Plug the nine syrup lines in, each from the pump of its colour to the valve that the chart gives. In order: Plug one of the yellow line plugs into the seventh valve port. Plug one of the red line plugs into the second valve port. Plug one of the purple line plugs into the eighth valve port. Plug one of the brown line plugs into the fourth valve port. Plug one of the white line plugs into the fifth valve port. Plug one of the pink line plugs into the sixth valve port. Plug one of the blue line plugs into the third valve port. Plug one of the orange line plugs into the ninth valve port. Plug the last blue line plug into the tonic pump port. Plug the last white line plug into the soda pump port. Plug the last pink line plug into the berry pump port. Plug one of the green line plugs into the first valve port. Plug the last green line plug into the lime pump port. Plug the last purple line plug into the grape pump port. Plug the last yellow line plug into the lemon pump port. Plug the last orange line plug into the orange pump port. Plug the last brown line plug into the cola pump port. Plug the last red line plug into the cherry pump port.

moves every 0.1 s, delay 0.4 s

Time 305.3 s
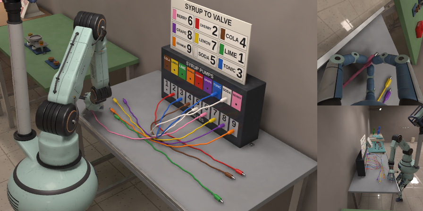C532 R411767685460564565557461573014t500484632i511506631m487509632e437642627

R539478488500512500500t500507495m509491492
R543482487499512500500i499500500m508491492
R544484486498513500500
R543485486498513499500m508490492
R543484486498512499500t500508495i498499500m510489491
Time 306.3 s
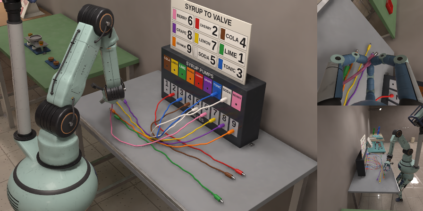C532 R445745675485555582580458542012t500485633i509505630m487509632e444626602

R542483484498512500500
R542483484498512500500t500508494i500500501m509488490
R542483483498513500500i502501502m508489491
R541482482498513500500t500509494i501500502m510488490
R541482481498512500500t500511492i499499500m511487488
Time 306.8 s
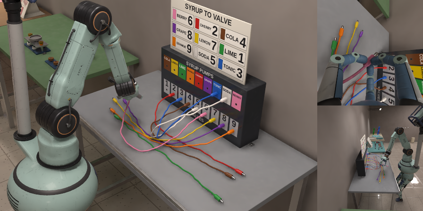C532 R470736666504557582588459524012t500484633i508505630m486508633e442620589

R541482481498512500500t500510493i500500501m510488489
R540482480498513500500t500508494i501501501m509490491
R540482479498513500500m508490492
R539482479498513501500t500509494i501500501m510490491
R539482478498513501500t500510493i500499500m511489489
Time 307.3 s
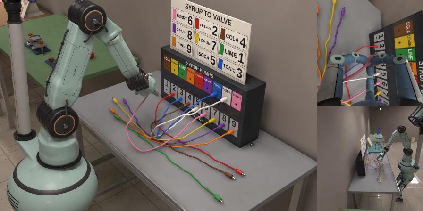C532 R493727656522560577592460505012t500484633i509505631m486508633e439616581

R539482477498513500500t500511492i498498499m512488488
R538482477498512500500
R538484476499512501500t500509493i499499499m511488489
R538489474499513501500t500508494i501500501m509489491
R540493473498513501500m508490492
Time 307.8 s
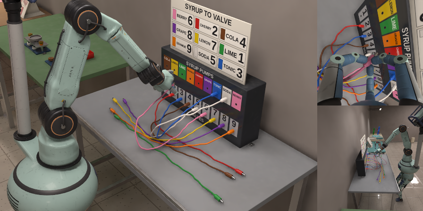C532 R515717645538563567591462485013t500484633i510506631m486508633e437614576

R540496472498513501500m510490491
R538499471499513501500t500509494
R538500471499513501500t500510493i499499499m511489489
R538503471499512501500i497498498m512488488
R536509472499509500500t499511492m512487488
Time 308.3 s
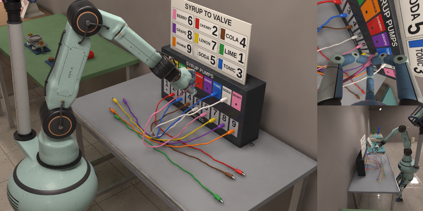C532 R537711630551566555586463465013t500484632i510506632m486508633e441615574

R534515473499506500500t500509494i499500500m510489490
R526520480t500508494i501500501m509490491
R518522489i501501501m508490492
R513517498m509490491
R510511505
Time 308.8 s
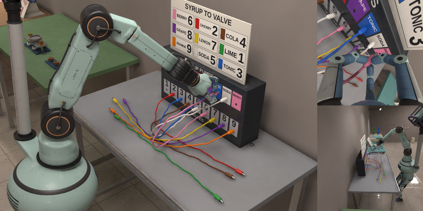C532 R557714614559568543578464449013t500484632i510505631m486508633e453621573

R509507507
R508505507
R507501505
R505500504
R504500503
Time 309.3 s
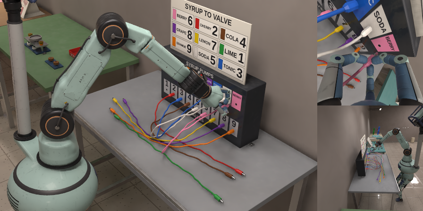C532 R566723611559569542578464449013t500485632i511506632m486509633e462626574

R503500502
hold
hold
R500500501
R502501501500497500500
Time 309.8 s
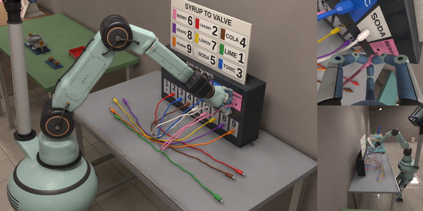C532 R569724613559569542578464449014t500485632i511506632m486509633e464628575

R505502501500494500500
R505503500500493499500
R505504500500494499500
R504503501500496500500
R503501502
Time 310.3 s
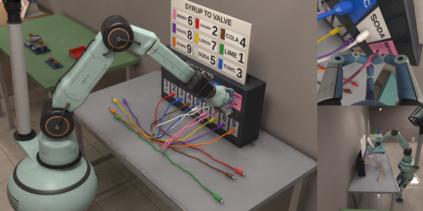C532 R570724614558568545580464452013t500485632i511506632m486509633e466629574

R503501502
R503501502
R503500502
R503499502
hold
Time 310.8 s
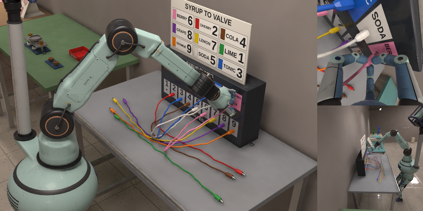C532 R572726615555568548583464457013t500485632i511506632m486509633e468631574

Ri500499500m510489490
Ri492496493m512490490
Rt500509495i491495492m513489489
Rt500510494i494497495m513488488
R501499502i499499500m512488488
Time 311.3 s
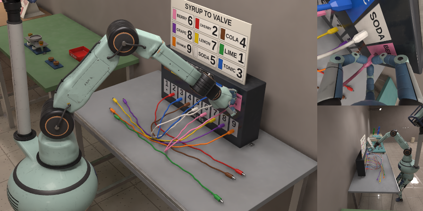C532 R573726615555568548583464457014t500485632i511506632m486508633e469632574

R502498502501500499500i502501503
R503498503502500497500
R503499503504500495500
R504500503505500495500
R504500502504500495500
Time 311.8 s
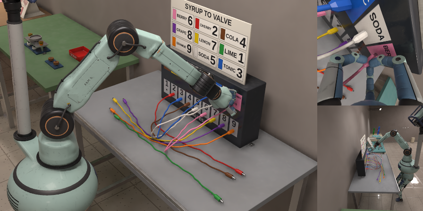C532 R573725615555568548582464457009t500484633i505503626m486508632e469632574

R503499502502500496500
hold
Rt499510493i501499501
hold
R502500501t500508495i501500501m510492492
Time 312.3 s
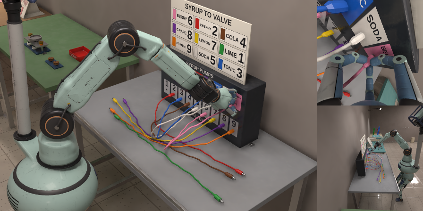C532 R575725616561560552579460454011t500484632i507504629m485507632e470632574

R500499500t500503499i499500500m504497498
R499499500t500499500i500501499m499500500
Rt500497500i502502499m497501500
R499500500501500499500t500494500i505503500m496502500
R498503500505500494500t500492500i510506502m494504499
R498504499510501489500t500495500i509505503m495504500
R500505498512502486500t500498500i507504503m498503500
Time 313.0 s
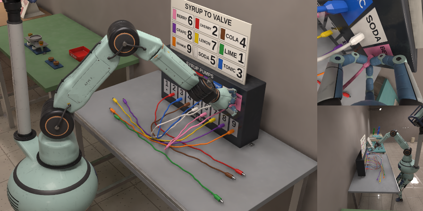C532 R574724616561560552579460454012t500483633i507504629m484507633e469632574

R500505498512503485500i504502502m501501501
R500504498512503484500t500501500m502500500
R499504498511502485500
R500503498507501491500i501501500
R501502500503501496500
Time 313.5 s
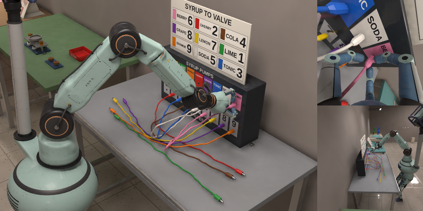C532 R574725616570541558571455446030t500476633i518510632m479512632e473635573

R500500501
hold
hold
hold
hold
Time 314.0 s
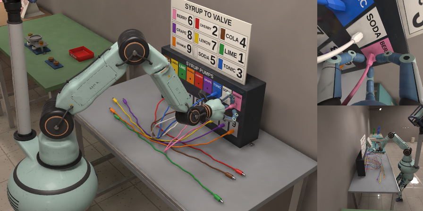C532 R574726616577521560561451438030t500477633i520511632m480512632e478640573

hold
hold
R500501499t500505500i496498500m504498500
hold
R500501500i496498500m504498500
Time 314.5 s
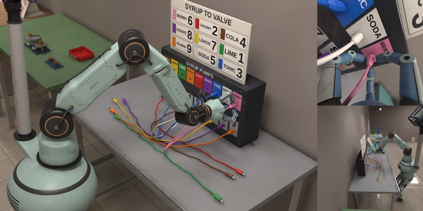C532 R574726616577520560561451438030t500477633i520512632m480512632e478640573

Rt500504500i496497500m504497500
Ri496497500m504497500
Rt500504500i496497500m504497500
Rt500504500i496498500m504498500
Rt500499500i500501500m502499500
R502500501t500503497i494497496m505497496
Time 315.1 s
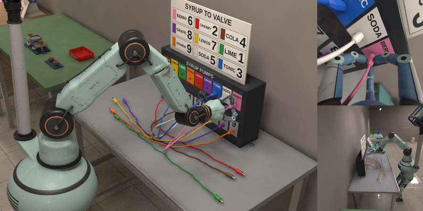C532 R574726616577520560561451438017t500484633i514508632m486508633e478641573

R503500502t500507494i490494492m510494492
R503500503
R503501503t500508495i489493492m511495492
R504501503i488493492m512495492
R505501504t500509495i487492491m513494491
R505502504
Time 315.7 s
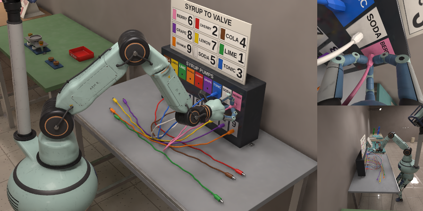C532 R575726616577520560561451438012t500486632i513507632m488506632e478641574

R506502505
R507502505
R507502506
hold
hold
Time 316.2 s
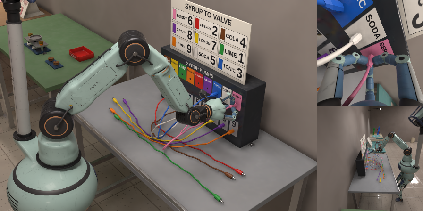C532 R575725616577520560561451438011t500486631i512507631m488506631e478641574

hold
R502502502t500506497i490494494m510496494
R500502500t500502499i496498498m504498498
R500502500t500499500i501500500m499500500
R500501500t500497500i502501500m497501500
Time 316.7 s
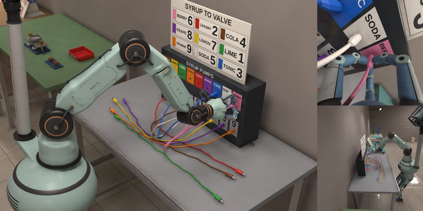C532 R576726617577520560561451438011t500486631i512507631m488506631e479642574

R499497499t500495500i504502500m496502500
R497491498t500492501i507504500m493504500
R493485495t500494501i505503501m493505501
R489480492m496503501
R484476488
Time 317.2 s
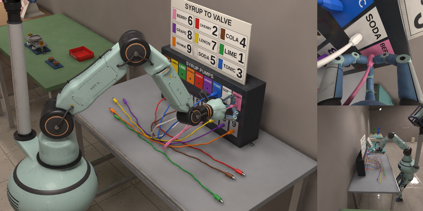C532 R576725617577520560561451438017t500483631i514508631m486507631e478641574

R479476487500499501500
R470481499498493503500
R462487513495487505500
R458492521493485506500
R456496522493484507500
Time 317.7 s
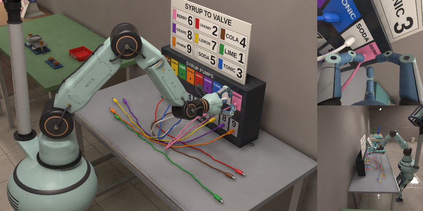C532 R568715612577521560562451438030t500477632i519511632m480511632e469631571

R456499522493483507500
R456499522492483506500
R457500522492484505500
R456500523492484505500
R457501523492484504500
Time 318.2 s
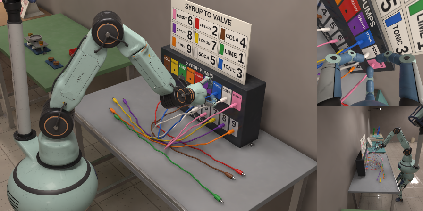C532 R545711622556535575580453462030t500477632i519511632m480511632e455621570

R456503523491483504500
R458508522491483504500
R460513522491484503500
R461519521491484502500
R461522521491484502500
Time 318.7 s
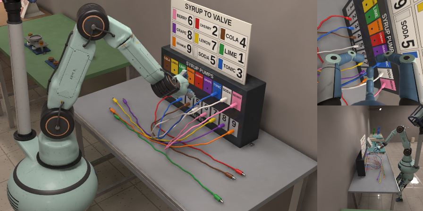C532 R521712634530551581590456494030t500477632i519511632m480511632e444616572

R462523521491484502500
R462523521491484501500
R462523520491484500500
R462523520491484500500
R461523521491484499500
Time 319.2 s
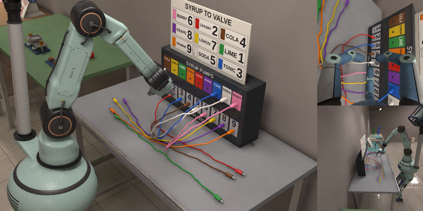C532 R498722645505565576588461528030t500477632i519511632m480511632e442616576

R462523521491485498500
R461523521491485498500
R461523521491484498500
R460523521491484497500
R460524520492485497500
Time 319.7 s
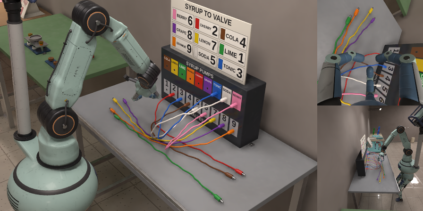C532 R477735655486577562575467558030t500477632i519511632m480511632e442618585

R463524519492485496500
R466527518493485496500
R476528513496491498500
R486527507498497499500
R494522502
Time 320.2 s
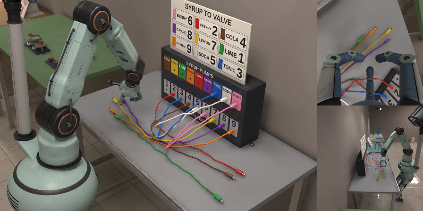C532 R455748665475587543552475582030t500477632i519511632m480511632e441623598

R498517500
R499512500
R500509500
R500504500
hold
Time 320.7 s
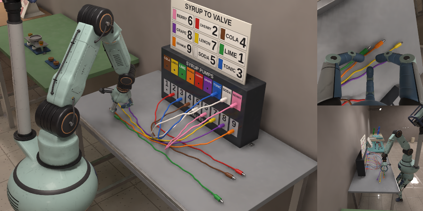C532 R448761669474589537544477587030t500477632i519511632m480511632e443630608

R500500500
hold
R499501501
R495507504
R492513507
R492515507
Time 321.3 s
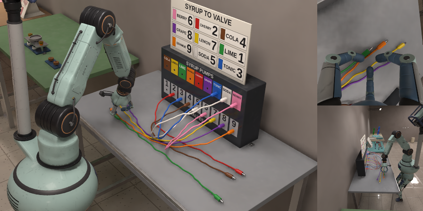C532 R448764669474589537544477587030t500477632i519511632m480511632e444631610

R495514505
R497512503
R498510500
R495506496
R492502493
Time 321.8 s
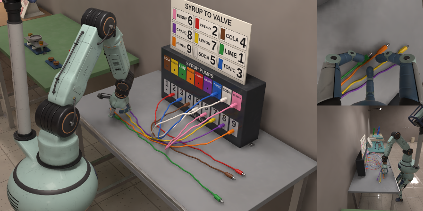C532 R445770672474589537544477587030t500477632i519511632m480511632e445635615

R490500493
R489500493
R490500492
R490500492
R489500492
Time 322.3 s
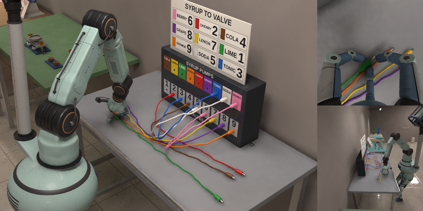C532 R441772670474589537544477587030t500477632i519511632m480511632e444636616

R489500493
R489500492
R490500493
R491499494
R492497495
